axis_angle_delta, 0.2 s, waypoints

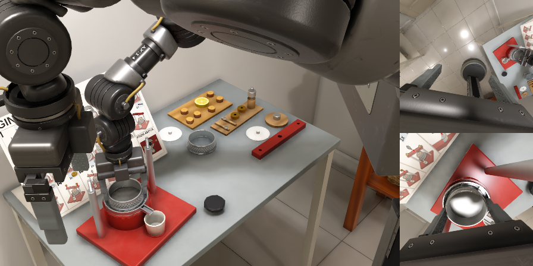R 591 -143 99, 0 0 -100, -97 -23 0, 85. L 547 284 518, 0 0 -100, 0 -100 0, 110. Base. Camera 375 672 909, 2 -79 -61, -100 -1 -2

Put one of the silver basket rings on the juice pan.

right position: 0.0 0.1 -0.1; rotation: 0.48 -0.62 0.62 0.1; gripper: 9.8
left position: 0.0 0.0 0.0
base: 0.0 0.0 0.0
